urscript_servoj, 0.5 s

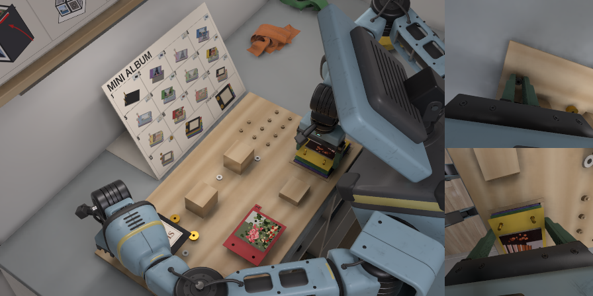R joints 137 30 -107 129 -86 77 6, 372 -102 43, 1 -3 -100, 100 1 1, 99. L joints 121 51 -93 72 89 -87 26, 606 413 22, -1 2 -100, 8 -100 -2, 15. Torso joints 327. Base. Camera 15 846 1224, 37 -53 -76, -82 -58 0
servoj([2.3931, 0.5320, -1.8604, 2.2496, -1.5016, 1.3383, 0.0994]) # right
rq_move(25) # right
servoj([2.1099, 0.8869, -1.6184, 1.2545, 1.5582, -1.5157, 0.4511]) # left
rq_move(220) # left
set_torso([0.327])
set_base([0.000, 0.000, 0.0000])

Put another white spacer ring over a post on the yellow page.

servoj([2.4689, 0.5395, -1.8218, 2.2377, -1.3982, 1.3654, 0.0740]) # right
rq_move(93) # right
servoj([2.2093, 0.8729, -1.6488, 1.2397, 1.6037, -1.5788, 0.4469]) # left
rq_move(232) # left
set_torso([0.325])
set_base([0.000, 0.000, -0.0001])
